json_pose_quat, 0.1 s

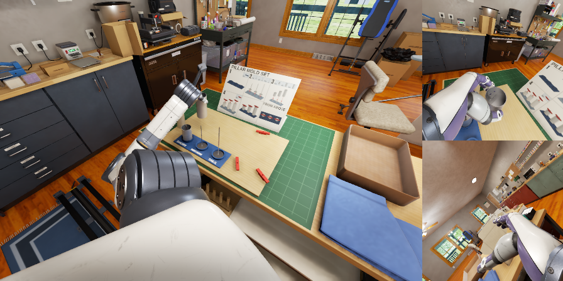R 471 -401 317, 60 80 3, 78 -60 18, 96, tips 15 -12 123, 21 106 124, 4 106 125, -13 107 122, -28 104 102. L 321 709 243, 67 28 -68, 38 -93 0, 45, tips 15 -14 124, 24 -73 125, 6 -74 125, -10 -43 56, -22 -42 51. Base. Head 65 44. Camera 84 75 627, 30 65 -69, 91 -42 0
{"right": {"position": [0.471, -0.401, 0.317], "rotation": [0.259, -0.592, -0.367, -0.669], "gripper": 0.096, "thumb": [0.015, -0.012, 0.123], "index": [0.021, 0.106, 0.124], "middle": [0.004, 0.106, 0.125], "ring": [-0.013, 0.107, 0.122], "little": [-0.028, 0.104, 0.102]}, "left": {"position": [0.321, 0.709, 0.243], "rotation": [0.078, -0.901, -0.175, -0.390], "gripper": 0.045, "thumb": [0.015, -0.014, 0.124], "index": [0.024, -0.073, 0.125], "middle": [0.006, -0.074, 0.125], "ring": [-0.010, -0.043, 0.056], "little": [-0.022, -0.042, 0.051]}, "base": [0.000, 0.000, 0.000], "head": [1.140, 0.766]}

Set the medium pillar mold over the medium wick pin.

{"left": {"position": [0.302, 0.666, 0.262], "rotation": [0.074, -0.902, -0.166, -0.391], "gripper": 0.030, "thumb": [0.016, -0.027, 0.123], "index": [0.023, -0.067, 0.124], "middle": [0.006, -0.067, 0.123], "ring": [-0.011, -0.043, 0.055], "little": [-0.021, -0.041, 0.052]}}
